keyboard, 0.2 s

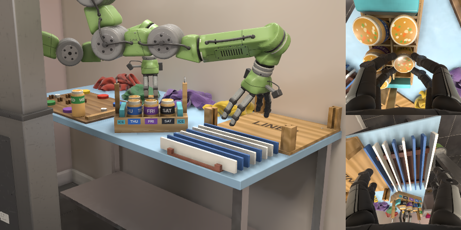R 225 376 1328, -21 94 28, -80 0 -60, 126, tips 18 -74 147, 18 74 147, -18 74 147, -18 -74 147. L -86 414 1736, 3 100 -2, -3 2 100, 29, tips 19 23 146, 18 -22 146, -18 -23 146, -18 25 146. Base. Camera 532, 0 27 96, 100 0 0

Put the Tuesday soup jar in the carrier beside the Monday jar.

L> z3 thumb 0 2 0 index 0 -1 0 middle 0 -3 0 ring 0 1 0
